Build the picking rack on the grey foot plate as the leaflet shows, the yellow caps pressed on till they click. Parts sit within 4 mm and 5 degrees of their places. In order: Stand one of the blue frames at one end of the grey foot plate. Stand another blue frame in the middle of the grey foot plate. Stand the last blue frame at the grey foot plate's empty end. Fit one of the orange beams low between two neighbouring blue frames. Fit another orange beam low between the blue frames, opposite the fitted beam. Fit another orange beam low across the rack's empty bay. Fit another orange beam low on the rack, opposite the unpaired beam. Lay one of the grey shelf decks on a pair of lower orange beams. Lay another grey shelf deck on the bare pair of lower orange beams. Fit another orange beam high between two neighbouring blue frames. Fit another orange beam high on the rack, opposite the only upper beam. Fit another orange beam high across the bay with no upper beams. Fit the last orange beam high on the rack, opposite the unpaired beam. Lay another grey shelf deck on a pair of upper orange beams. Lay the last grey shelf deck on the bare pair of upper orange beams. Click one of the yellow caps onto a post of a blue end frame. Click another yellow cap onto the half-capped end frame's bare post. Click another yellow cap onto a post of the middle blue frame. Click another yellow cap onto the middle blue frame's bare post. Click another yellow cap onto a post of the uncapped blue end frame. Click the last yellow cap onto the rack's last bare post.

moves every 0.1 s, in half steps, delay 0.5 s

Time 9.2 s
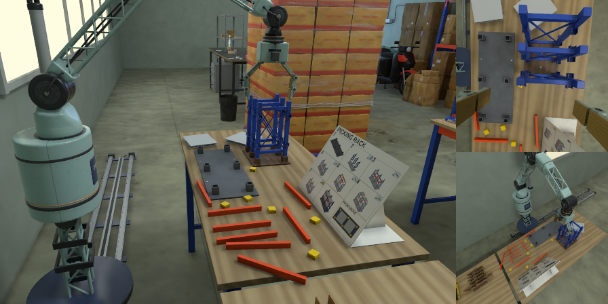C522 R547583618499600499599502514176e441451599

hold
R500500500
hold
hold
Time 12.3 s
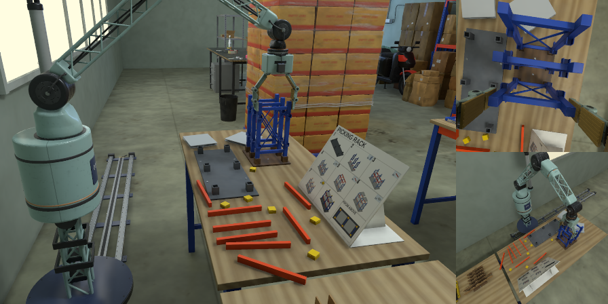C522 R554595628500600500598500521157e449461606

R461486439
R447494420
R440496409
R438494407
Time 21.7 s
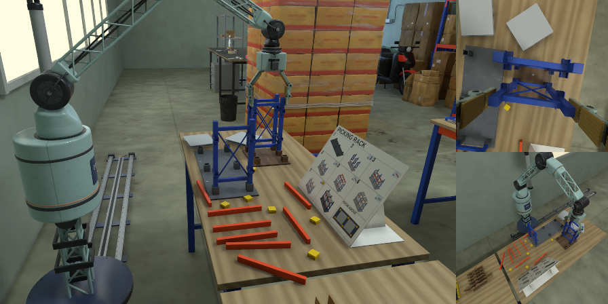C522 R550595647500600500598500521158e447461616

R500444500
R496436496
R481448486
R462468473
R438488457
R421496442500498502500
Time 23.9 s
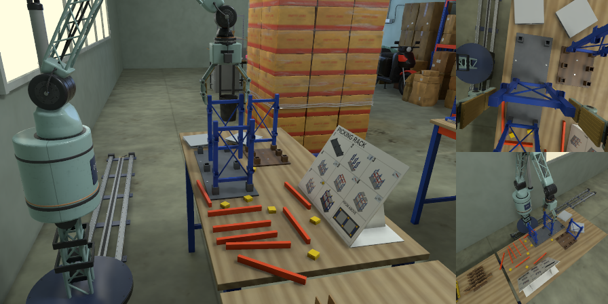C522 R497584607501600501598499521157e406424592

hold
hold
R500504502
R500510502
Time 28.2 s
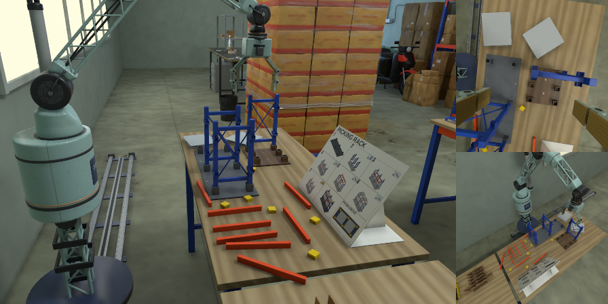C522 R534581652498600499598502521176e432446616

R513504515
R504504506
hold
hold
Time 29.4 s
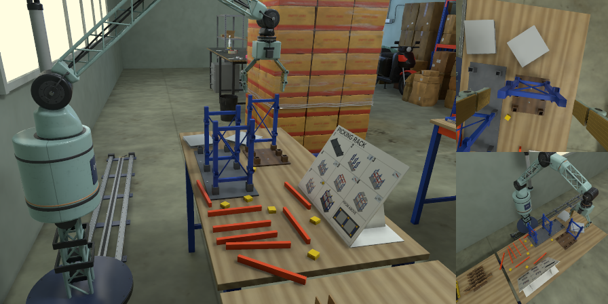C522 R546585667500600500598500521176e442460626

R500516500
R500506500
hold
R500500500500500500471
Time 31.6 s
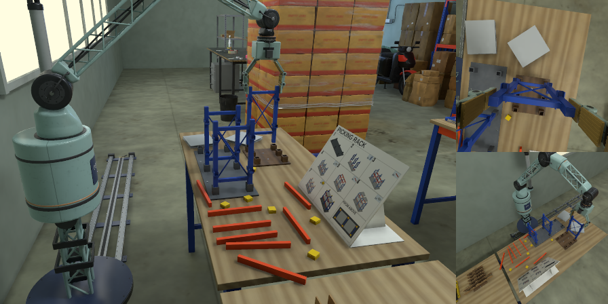C522 R544583666500600500598500521157e441458625

R396504485
R399504486
R401504488
R413502489
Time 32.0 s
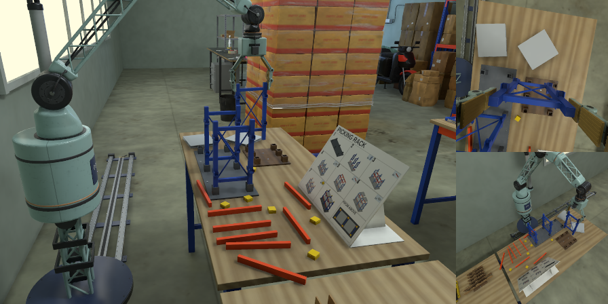C522 R527580664503600501598497521157e427444622

R427502490
R443504491
R455506494
R470506497
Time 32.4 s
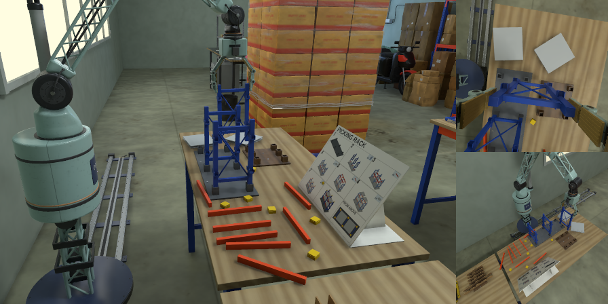C522 R505582661502600501598498521157e412433619

R482504498
hold
hold
hold
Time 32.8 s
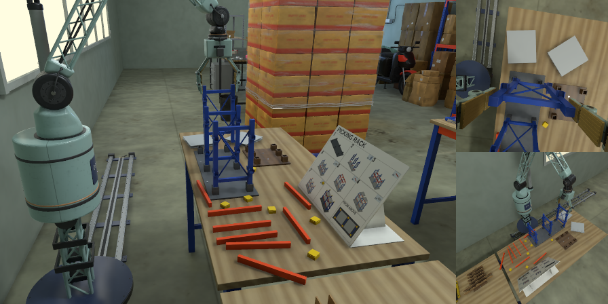C522 R488583659501600500598498521157e403427617

R498506502
R498512502
R498514502
R500514500
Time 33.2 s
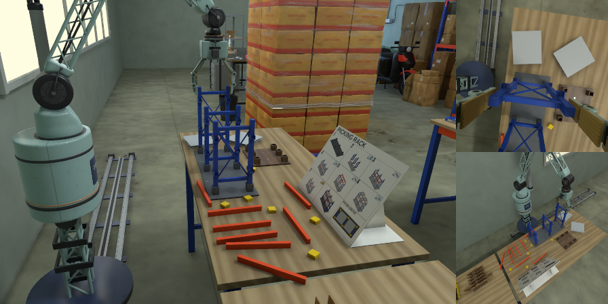C522 R483584658500600500598500521157e401426617

R500520500
R500526500
R500526500
R500524500
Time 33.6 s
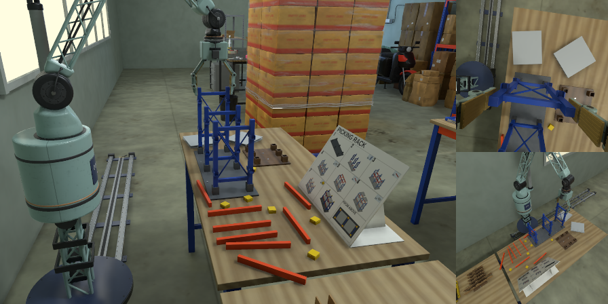C522 R483586659500600500598500521157e402427617

R500518500
R500512500
hold
hold
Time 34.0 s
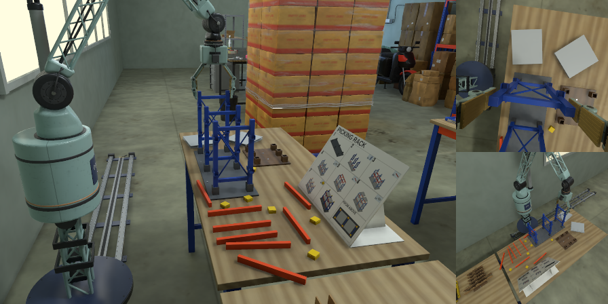C522 R483591659500600500598500521157e404428619

R500502500500500498518
hold
hold
R500500498500500500500
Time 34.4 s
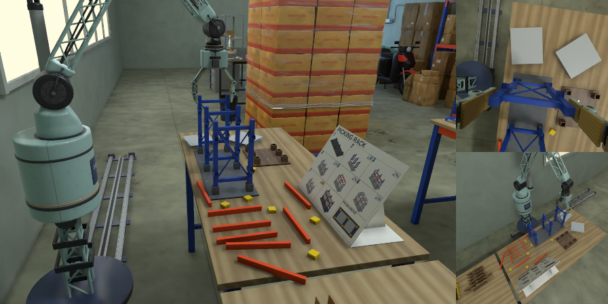C522 R483595659500600500598500521157e407430620

hold
R500500500
hold
hold
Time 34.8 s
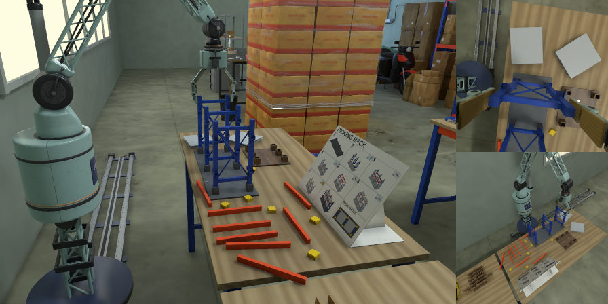C522 R483595659500600500598500521166e407430620

hold
hold
hold
hold
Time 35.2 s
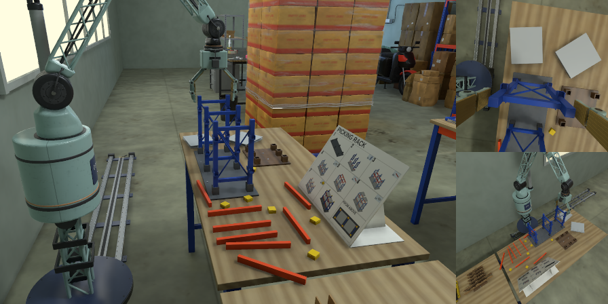C522 R483595659500600500598500521176e406430620

hold
R500484500
R500468500
R502454496
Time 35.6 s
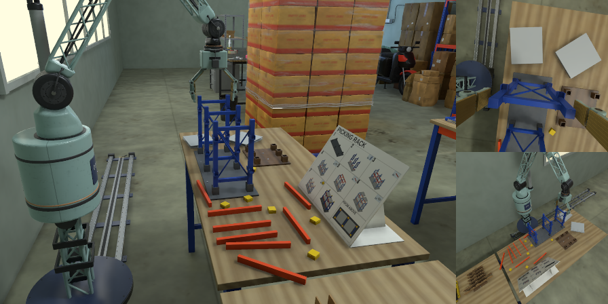C522 R483595659500600500598500521176e406430620

R507452489
R523460466500498500500
R539472443500496500500
R554486421500494502500
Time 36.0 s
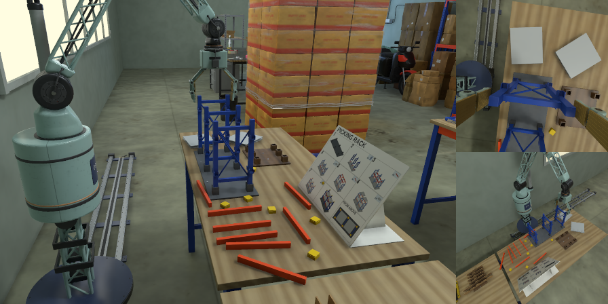C522 R483594659500600500598500521176e406429620

R559490411500494502490
R560492407498494500500
R560496407498494498472
R562496406498494498500
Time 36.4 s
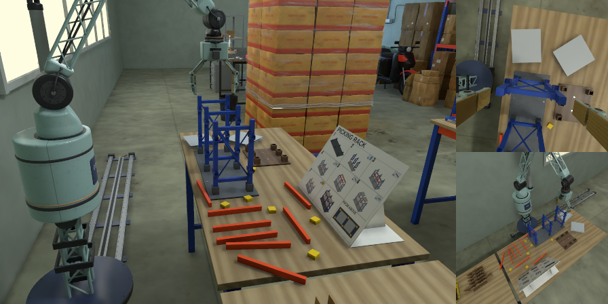C522 R485584655501600500598499522176e402426616

R562498406498494498473
R563502408496494498500
R561510409496494498472
R561516411496494496500
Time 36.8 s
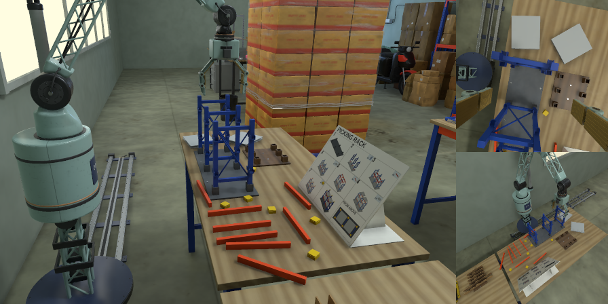C522 R497582637499600501596500526166e407427607

R563526410498496496470
R563538416
R561548419496498498470
R560558427
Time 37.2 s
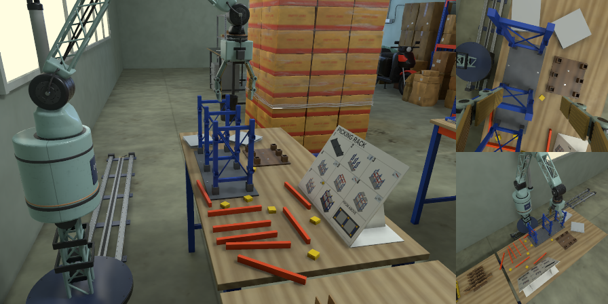C522 R510581618499600502595501531130e415431598

R559564433498500496471
R557570433
R555574435498502496472
R557576439
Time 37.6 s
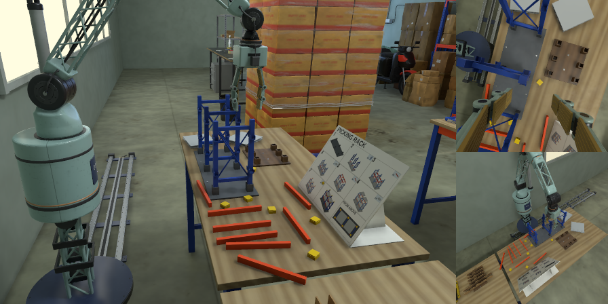C522 R524586599499600502594501534091e426437589

R557578441498502494481
R555578441498502494500
R555578441
R555578443498504496500
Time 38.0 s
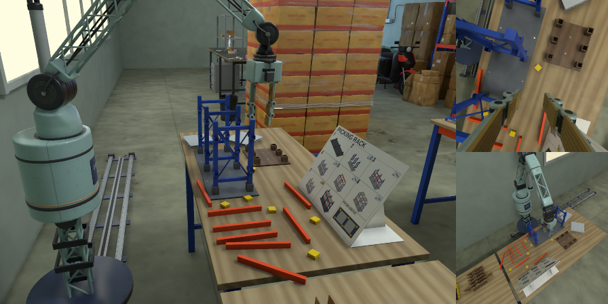C522 R536599584498600501594501535053e440448582

R555578443
R553578443
R554578445498502494500
R548570450
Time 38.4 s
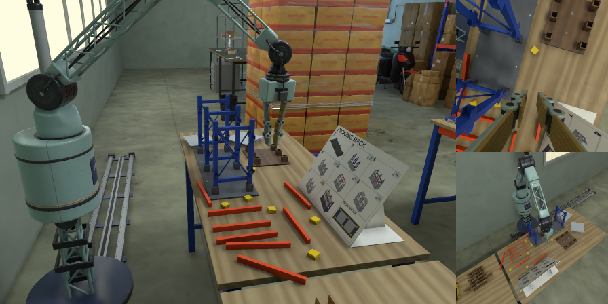C522 R548615571498600501594501533024e453462574

R543560458498502494500
R533548467
R526536474498502494500
R517524483
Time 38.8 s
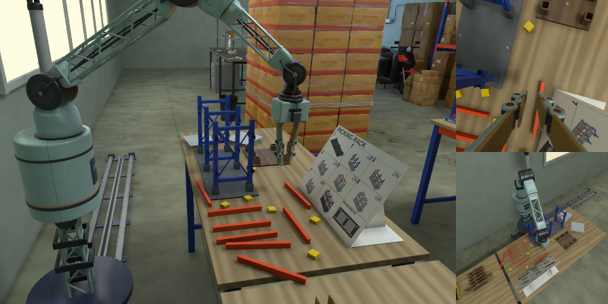C522 R559631558498600501595502532024e465479567

R511514493
R506508499
hold
R500500500
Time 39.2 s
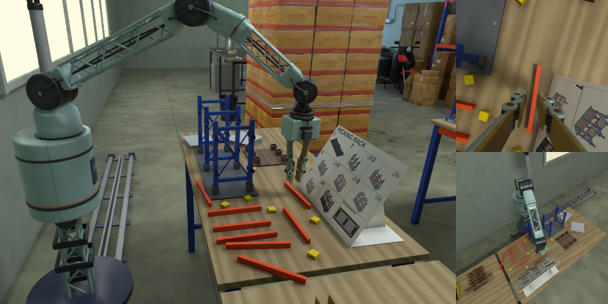C522 R568644548498600501595501531024e473493561

hold
R500502500
R500514500
R500526500
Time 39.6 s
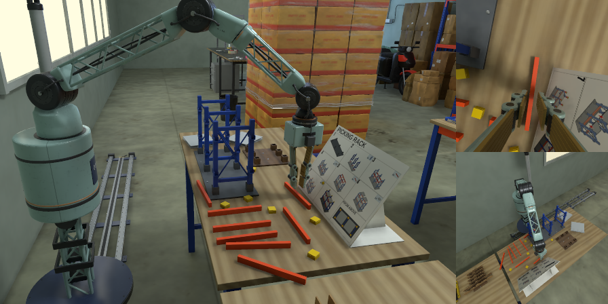C522 R571648546500600500595500530024e474497560

R500534500
R500532500500500500500
R500524500
R500518500
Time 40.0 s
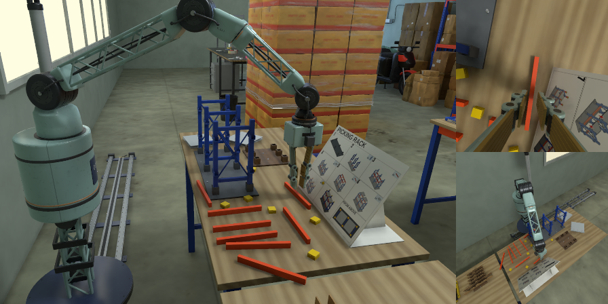C522 R571648546500600500595500530024e474497560

hold
hold
hold
R500500500500500500476
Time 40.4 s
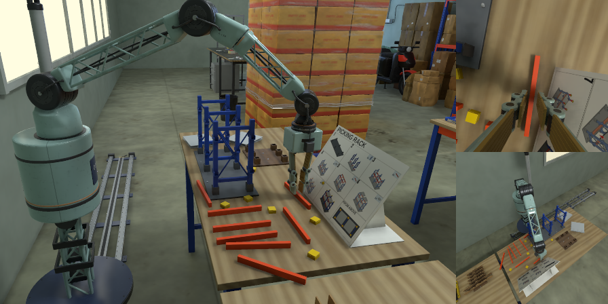C522 R571654546500600500595500530024e476501559

hold
hold
hold
hold
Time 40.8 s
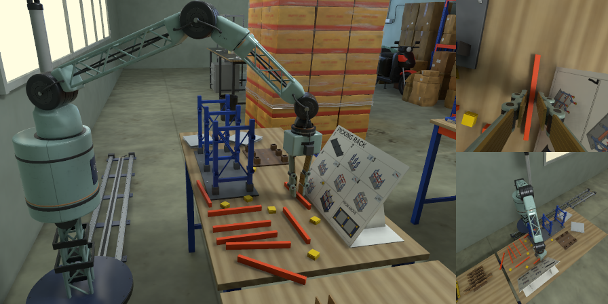C522 R571656546500600500595500530024e476502559

hold
hold
hold
R500484500
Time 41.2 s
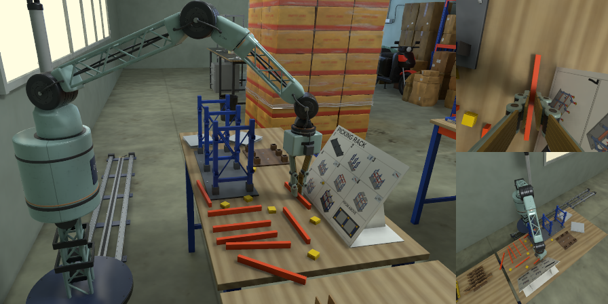C522 R571657546500600500595500530011e476502559

R498466502
R489442507
R477428516
R454420532500502502500
R438426547500504502500
R426434556500504504500
R422438557500504506500
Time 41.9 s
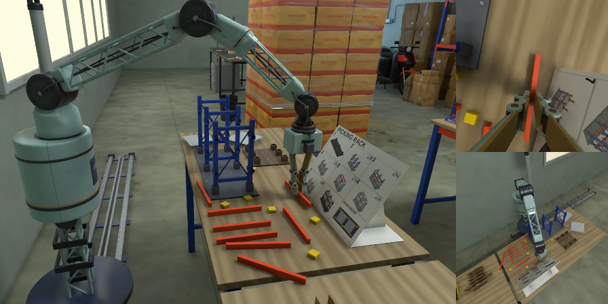C522 R570653546500600500595500530011e475500559

R423440561500504506500
R425444562
R427456566502502506500
R429472566502504506500
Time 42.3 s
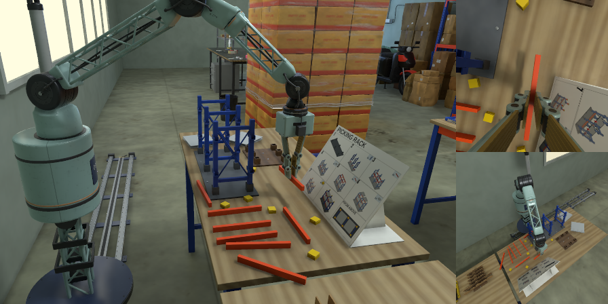C522 R562638552502600500596498529011e467482564

R435496562502504506500
R440516553500504506500
R453526542502504504500
R463524533502504504500
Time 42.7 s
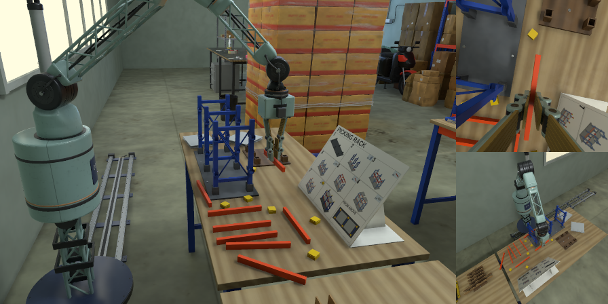C522 R546625565503600499597498526011e454464572

R476514520
R487510513
R493504507
hold
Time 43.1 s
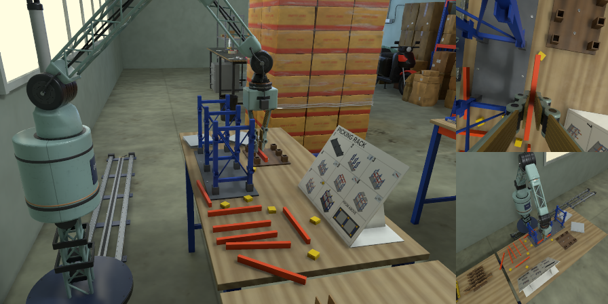C522 R532623578502600499597499523011e447455579

hold
hold
R492502497
R482502496500502500500
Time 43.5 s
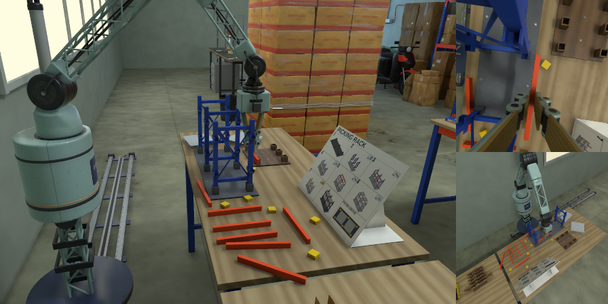C522 R526627583500600500598500521011e446455582

R475500494
R473500494
R475502494
R480504496
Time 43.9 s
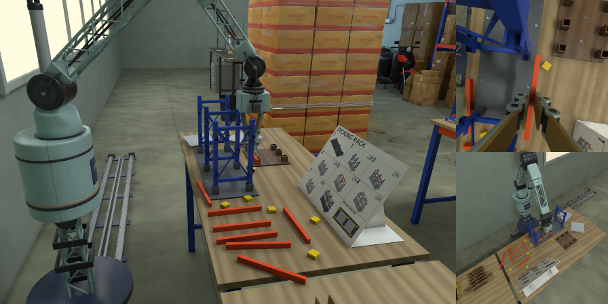C522 R526627583500600500598500521011e447455582

R486510497
R496518498
R502520500
R500516500
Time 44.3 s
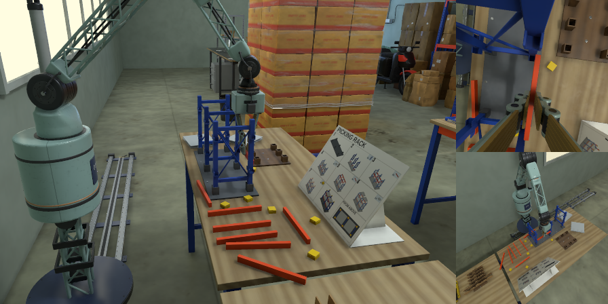C522 R520628582501600500598499521011e445453581

R500508500
hold
hold
R500502500500500500513
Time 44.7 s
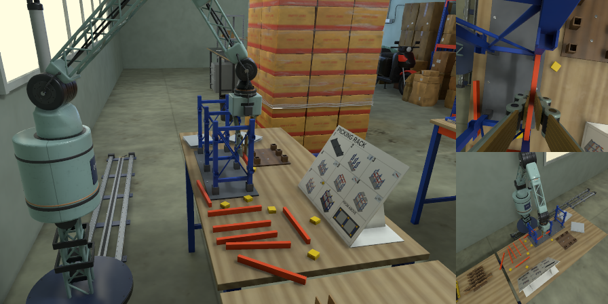C522 R518631581500600500598500521011e444453581

hold
hold
hold
hold
hold
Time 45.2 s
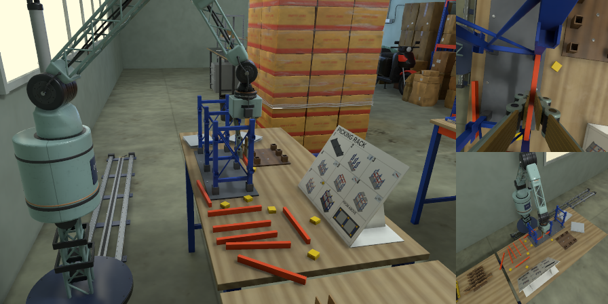C522 R518632581500600500598500521011e446454581

R500484500
R502466500
R518444495500498500500
R539434487500496500500
